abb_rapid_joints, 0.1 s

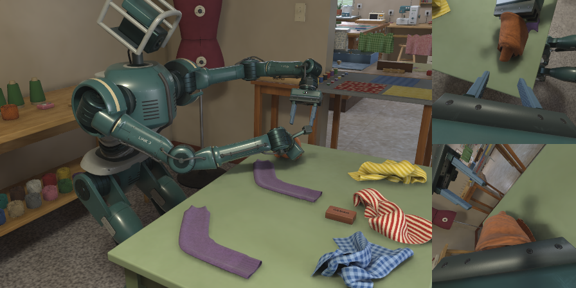R joints 55 -19 -32 49 74 -69 157, 516 243 833, -10 91 -41, 79 -18 -59, 3. L joints 95 66 -87 81 -61 86 -67, 500 341 892, 6 -50 -86, -99 -13 0, 61. Torso joints 245. Base. Camera 1035 -1054 1362, -51 78 -35, 84 54 -2
T_ROB_R: MoveAbsJ [55.0,-18.6,-32.2,48.7,73.5,-68.8,157.2], vmax, fine, tool0;
T_ROB_R: g_MoveTo 3.4;
T_ROB_L: MoveAbsJ [94.8,65.8,-87.1,80.9,-61.4,85.7,-66.8], vmax, fine, tool0;
T_ROB_L: g_MoveTo 61.4;
Set_torso [244.7];
Set_base [0.0,0.0,0.0];

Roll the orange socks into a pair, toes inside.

T_ROB_R: MoveAbsJ [55.0,-18.6,-32.2,48.6,73.6,-68.9,157.1], vmax, fine, tool0;
T_ROB_R: g_MoveTo 0.0;
T_ROB_L: MoveAbsJ [94.5,65.7,-87.2,81.1,-61.5,85.3,-66.7], vmax, fine, tool0;
T_ROB_L: g_MoveTo 58.4;
Set_base [-0.1,-0.1,0.0];
